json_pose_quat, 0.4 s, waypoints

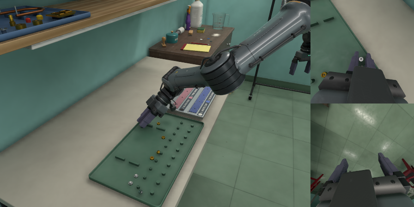R 527 -268 76, 0 0 -100, 0 -100 0, 94. L 303 710 36, -11 71 -70, 99 15 0, 23. Base. Camera -502 835 627, 83 -19 -52, -23 -97 -1
{"right": {"position": [0.527, -0.268, 0.076], "rotation": [0.000, 1.000, 0.000, 0.000], "gripper": 0.094}, "left": {"position": [0.303, 0.710, 0.036], "rotation": [0.295, -0.602, -0.698, -0.254], "gripper": 0.023}, "base": [0.000, 0.000, 0.000]}

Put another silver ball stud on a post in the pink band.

{"left": {"position": [0.303, 0.709, 0.025], "rotation": [0.296, -0.599, -0.700, -0.254]}}
